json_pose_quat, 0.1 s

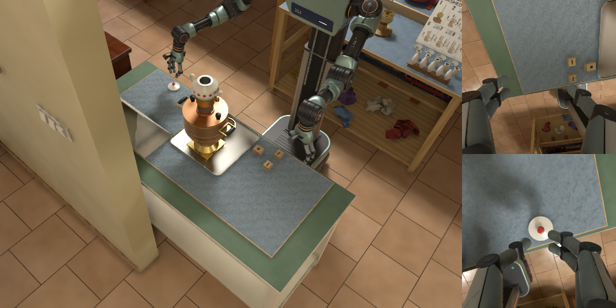R 514 -540 112, 20 -5 -98, -26 -97 0, 26, tips 0 -21 145, 12 22 146, -12 22 146. L 659 331 313, 1 1 -100, -27 -96 -1, 92, tips 0 55 145, 12 -55 146, -12 -54 147. Base. Camera 1679 754 1664, -48 -37 -80, -64 77 4
{"right": {"position": [0.514, -0.540, 0.112], "rotation": [0.013, 0.986, -0.129, 0.105], "gripper": 0.026, "thumb": [0.000, -0.021, 0.145], "index": [0.012, 0.022, 0.146], "middle": [-0.012, 0.022, 0.146]}, "left": {"position": [0.659, 0.331, 0.313], "rotation": [0.004, -0.991, 0.136, -0.003], "gripper": 0.092, "thumb": [0.000, 0.055, 0.145], "index": [0.012, -0.055, 0.146], "middle": [-0.012, -0.054, 0.147]}, "base": [0.000, 0.000, 0.000]}

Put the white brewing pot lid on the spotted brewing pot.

{"right": {"position": [0.512, -0.542, 0.108], "rotation": [0.013, 0.986, -0.130, 0.104], "thumb": [0.000, -0.022, 0.146], "index": [0.012, 0.022, 0.147], "middle": [-0.012, 0.021, 0.146]}, "left": {"position": [0.659, 0.332, 0.313], "rotation": [0.003, -0.991, 0.136, -0.004], "thumb": [0.000, 0.056, 0.145], "middle": [-0.012, -0.055, 0.147]}}
